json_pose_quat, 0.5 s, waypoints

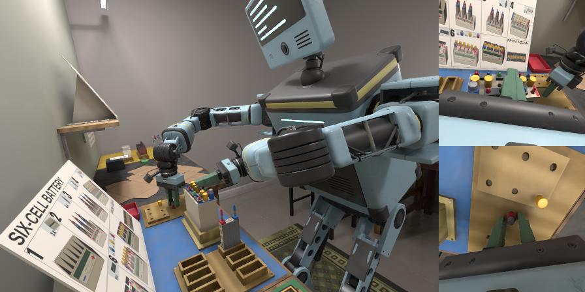R 533 -298 24, 0 0 -100, 50 -86 0, 24. L 480 -109 159, 95 -23 -22, -24 -97 0, 0. Base. Camera 675 485 408, -41 -88 -22, -89 44 -10
{"right": {"position": [0.533, -0.298, 0.024], "rotation": [0.002, -0.965, -0.261, 0.000], "gripper": 0.024}, "left": {"position": [0.480, -0.109, 0.159], "rotation": [0.077, 0.775, -0.093, 0.621], "gripper": 0.000}, "base": [0.000, 0.000, 0.000]}

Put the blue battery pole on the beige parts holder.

{"right": {"position": [0.535, -0.297, 0.054], "rotation": [0.003, -0.967, -0.253, 0.001], "gripper": 0.023}, "left": {"position": [0.480, -0.108, 0.145], "rotation": [0.072, 0.788, -0.098, 0.604]}}
